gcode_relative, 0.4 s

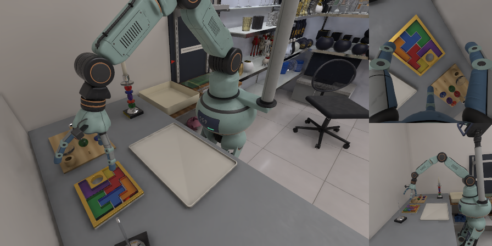R 647 23 164, 32 1 -95, 34 -93 11, 142, tips 0 -82 147, 71 41 146, -71 41 146. Base. Camera 696 496 542, -55 -61 -57, -74 68 -2

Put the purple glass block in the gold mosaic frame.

G91 G1 X-13.0 Y-0.2 Z18.0 A0.6 B-2.9 C0.0 S142.1
